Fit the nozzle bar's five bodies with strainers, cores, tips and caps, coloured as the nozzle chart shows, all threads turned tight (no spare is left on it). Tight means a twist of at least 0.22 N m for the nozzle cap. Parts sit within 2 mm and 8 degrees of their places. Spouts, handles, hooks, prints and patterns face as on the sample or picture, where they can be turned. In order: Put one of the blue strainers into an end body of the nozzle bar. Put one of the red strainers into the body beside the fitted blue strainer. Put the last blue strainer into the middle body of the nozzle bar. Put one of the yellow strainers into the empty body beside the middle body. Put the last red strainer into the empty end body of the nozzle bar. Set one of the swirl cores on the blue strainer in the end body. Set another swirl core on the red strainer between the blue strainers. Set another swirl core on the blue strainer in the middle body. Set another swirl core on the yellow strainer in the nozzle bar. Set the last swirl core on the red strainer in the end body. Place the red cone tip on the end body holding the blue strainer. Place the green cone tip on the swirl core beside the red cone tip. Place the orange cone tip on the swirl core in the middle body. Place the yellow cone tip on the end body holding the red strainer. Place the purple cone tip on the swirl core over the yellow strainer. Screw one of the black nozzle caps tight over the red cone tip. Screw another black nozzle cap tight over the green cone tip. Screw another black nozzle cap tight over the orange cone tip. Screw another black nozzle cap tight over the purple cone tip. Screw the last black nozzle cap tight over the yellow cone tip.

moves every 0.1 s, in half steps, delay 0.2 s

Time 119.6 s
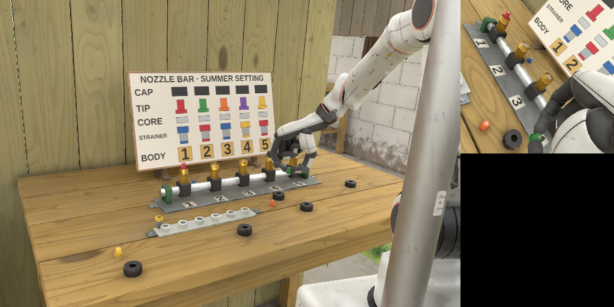C517 R546598532497600501413497549002t525549655i526581657m509563590r486558580l469559573e590489427

R409456498501502503500
R409456500
R409456500502502501500
R411462499
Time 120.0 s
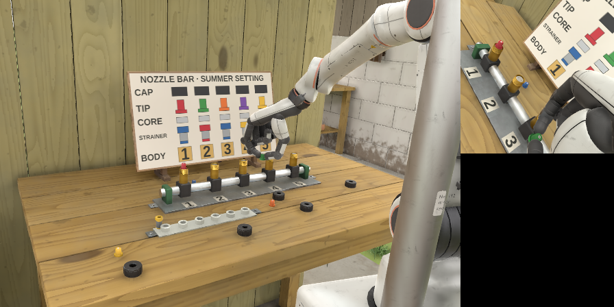C517 R523587532497600501414497550003t525549655i526581657m509564589r485561580l469560572e586489427

R414480498501502503500
R418500500
R435510500
R457512499
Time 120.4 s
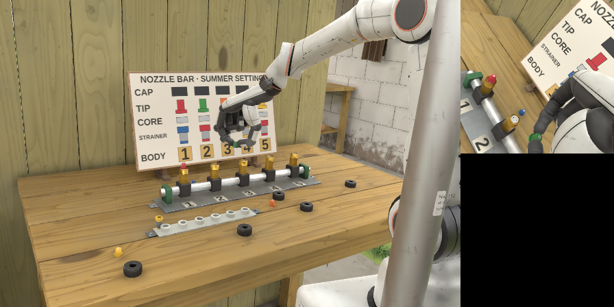C517 R505581532498600501414497551003t525549655i526581657m509564589r485561580l469560572e582490430

R481506498
R496500498
R503498499
hold
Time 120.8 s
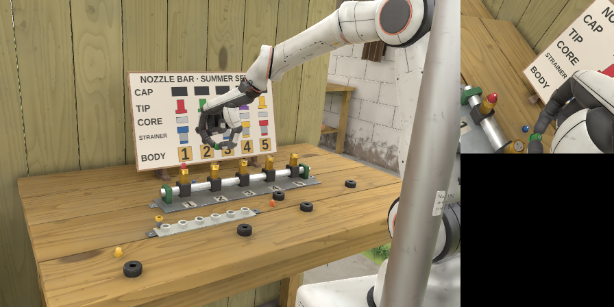C517 R494583533497600501414497552003t525549655i526581657m509564589r485561580l469560572e578492433

hold
hold
R504498500
hold
hold
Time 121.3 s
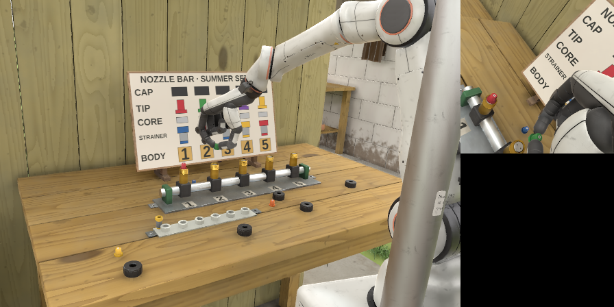C517 R494583533497600502414496552003t525549655i526581657m509564589r485561580l469560572e578492433

R503498497
hold
hold
R500508500
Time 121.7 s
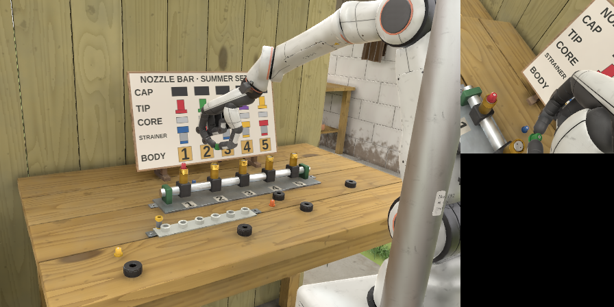C517 R495584533497600502414496552003t525549655i526581657m509564589r485561580l469560572e578492433

R497520501500502500500
R496530500
R498532499
R501532498
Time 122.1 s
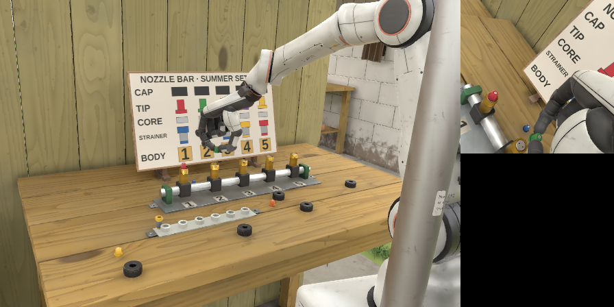C517 R494588533497600501415497552003t525549655i526581657m509564589r485561580l469560572e577492434

R501526498502500501500
R501520498
R503514499t500505498i500495498
R503508497t500502499i500498499
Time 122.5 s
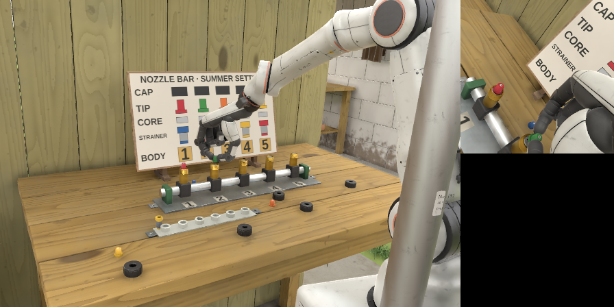C517 R494593533497600502415496552003t525549655i526581657m509564589r485561580l469560572e577493436

Rt500499500i500501500
R503498499t500497501i500502500
Rt500497501i500503500
Rt500497500i500503500
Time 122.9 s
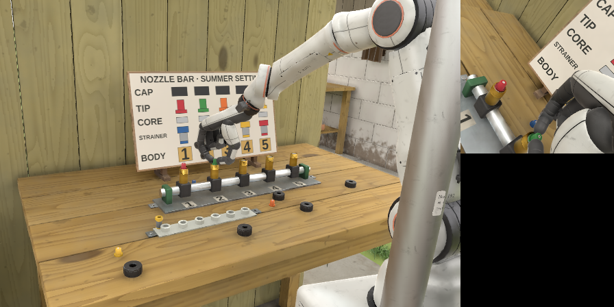C517 R494595533497600502415496552003t524548654i526581657m509564589r485561580l469560572e576493436

Ri499504500m500498507r500500504l500500503
Rt500500499m500499508r500499506l501497507
Rt500501500m500499508r500497510l502495506
Ri500501500m500501506l501497507
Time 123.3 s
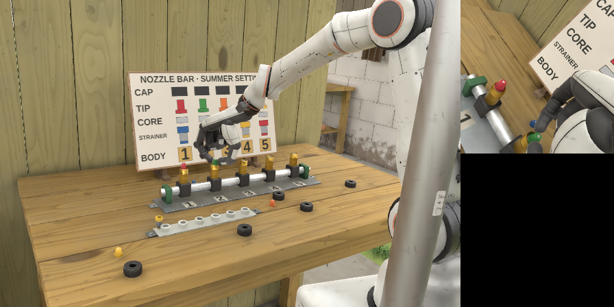C517 R494595533497600502415496552007t524546654i525586657m509563594r485560583l469559575e576493436

Rm500500503r500500504l500500504
R501496498t500498500i500502500m500500503r500500503l500501504
R503480499t500497500i500503500m499500503r500500503
R508462497
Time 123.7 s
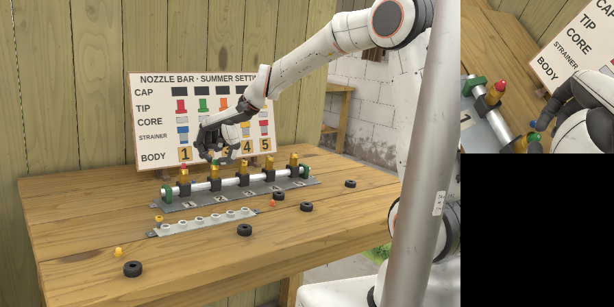C517 R494595533497600502415496552007t524547655i525587657m509563600r485559590l469556582e576493436

R526454489500502500500m500500503r500499502l501499501
R549460482500506500500
R571482476500510500500m500499502
R585508473498512499500m500499502
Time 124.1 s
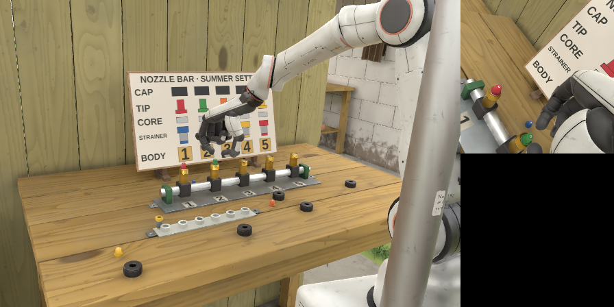C517 R497588532497600502415496553011t524544655i525590657m509563603r486558593l469556584e578492433

R588530472498510499500
R583542473500510500500
R581550474498510499500
R578550475499510497500
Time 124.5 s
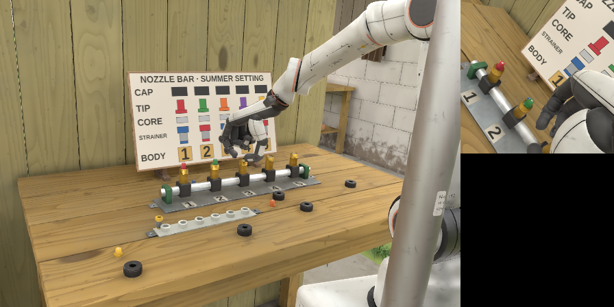C517 R517592525496600503421495561011t524544655i525590657m509562605r486557594l470555584e587488420

R575548478499510497500
R568542479499508497500
R553532483499506497500
R536524487499504497500
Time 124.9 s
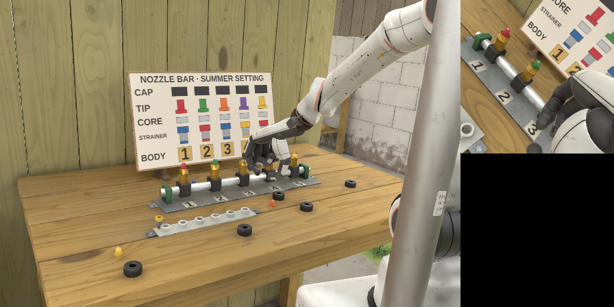C517 R531601521496600503425495566011t524544655i525590657m509562605r486557594l470555584e590488416

R518512493
R507504499
hold
hold
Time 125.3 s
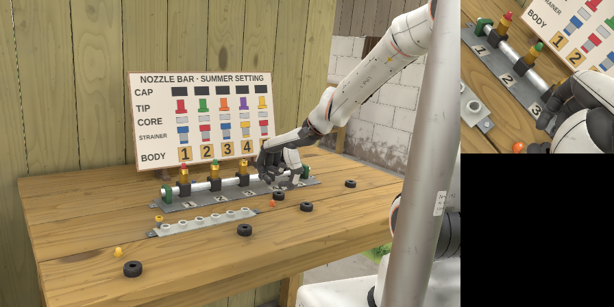C517 R538606518497600502427496568011t524544655i525590657m509562605r486557594l470555584e591488414

hold
R501498498
R501506498
R496518498
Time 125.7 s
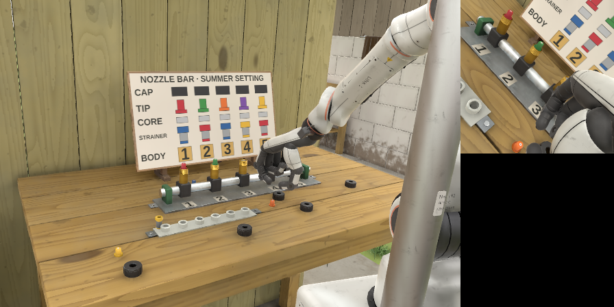C517 R538606519497600502427497568011t524544655i525590657m509562605r486557594l470555584e591488414

R494532499
R496540498
R499540497
R500536500
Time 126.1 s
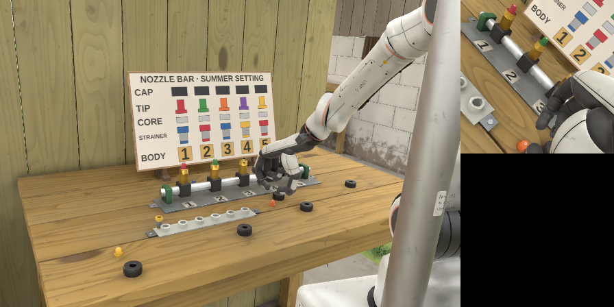C517 R537612518498600502427497568011t524544655i525590657m509562605r486557594l470555584e590488418

R500528500t500505500i500495500
R501520498
R501512498i500495500
Rt500503500i501494500
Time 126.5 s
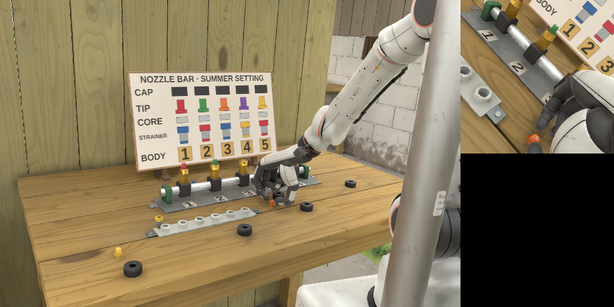C517 R537618518498600502427497568008t524546655i525588657m509562605r486557594l470555584e588488422

hold
Rt500502500i501494500
Rt500503500i500494500
Rt500500499i500498499
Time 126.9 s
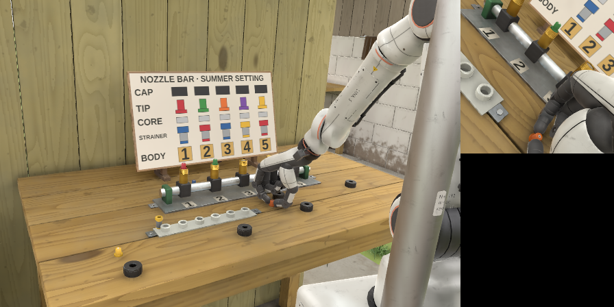C517 R537620518498600502427497568001t524550655i526581657m509562605r486557594l470555584e588489423

Rt500502498i500497497m500500497r500500498l501501498
Rt501504497i501495496m500499495r500500496l501501496
Rt501505498r500500496
Rt501506498i501494497m500500495r500500496l501501496
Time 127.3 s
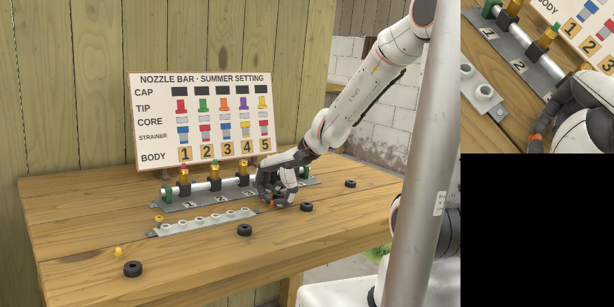C517 R537620518498600502427497568000t524550654i526580657m509562604r486557593l470556583e588489423

Ri501495498m500500495r500500496l501501496
R500500500r500501496
Rm500500496r500501496l500501497
R500498500m500500496r500501496l500501497
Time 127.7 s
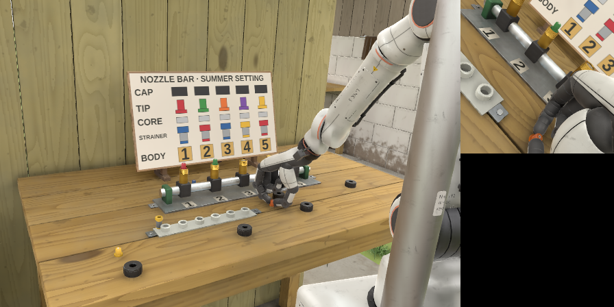C517 R537620518498600502427497568000t525551654i526579656m509561596r486558586l470557578e588489423

hold
Rm500501496r500501496l500501497
R501496498
R500476500
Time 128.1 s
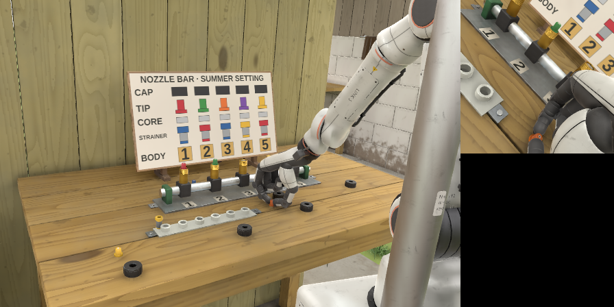C517 R536620518498600502427497568000t525551654i526579657m509561593r486558583l470558575e588489423

R497452503i501494497m500502498r499502498l500501499
R488428517
R479414530
R473408538500498500500
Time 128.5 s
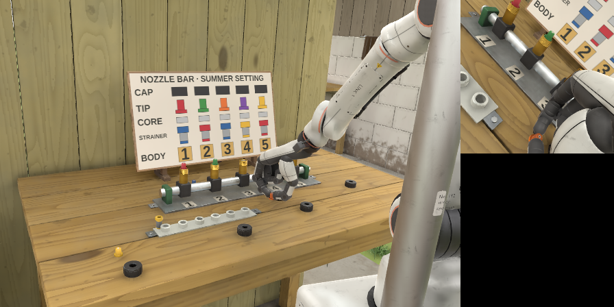C517 R536613519497600502427496568000t525551654i526579656m509563589r486560580l469559573e589488420

R468404545
R467404547500498500500
R464410548
R456440557500498500500
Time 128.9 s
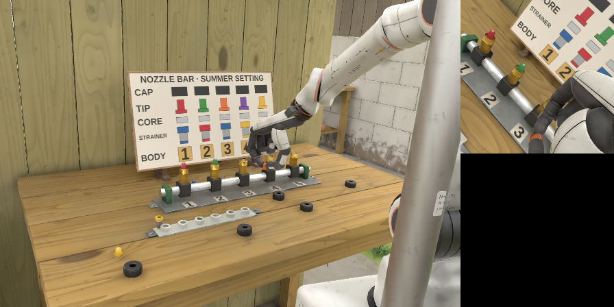C517 R529592528497600503426496567000t525551654i526579656m509564589r485560579l469560572e589488418

R451476564499496502500
R456502557
R469510541502498501500
R485506520504498502500
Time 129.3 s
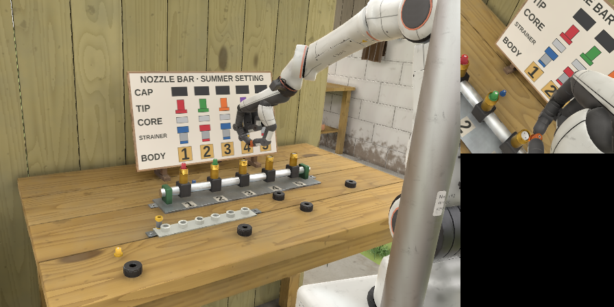C517 R519582541497600501425497566000t525551654i526579656m509564589r485560579l469560572e585489427

R498502506
hold
hold
hold
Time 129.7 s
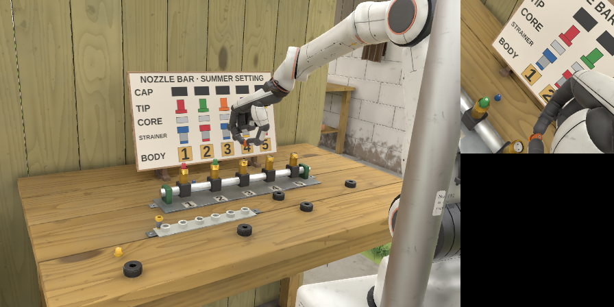C517 R516583545497600502424497565000t525551654i526579656m509564589r485560579l469560572e583491434

hold
hold
R503496497
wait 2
R501500498
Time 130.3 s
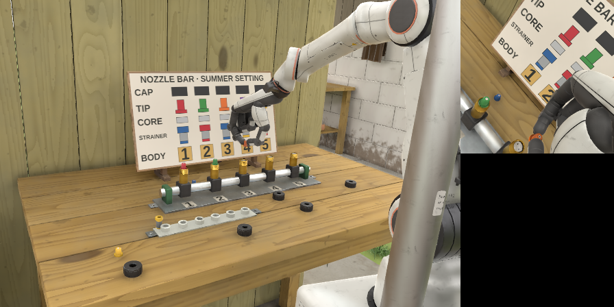C517 R516583545497600503424496565000t525551654i526579656m509564589r485560579l469560572e583491433

hold
R499506497
R496522498
R494536499
